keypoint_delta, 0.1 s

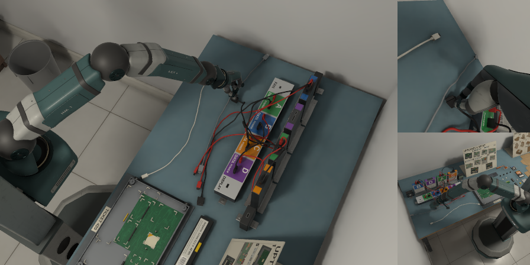R 28 1397 843, 20 94 -26, 59 10 80, 0, tips 15 39 125, 17 50 125, 6 43 72. Base. Camera 1431, -7 89 45, 100 7 0

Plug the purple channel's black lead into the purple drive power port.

R518504503475505511478505508t501510498i501492497m500500499 B500500500
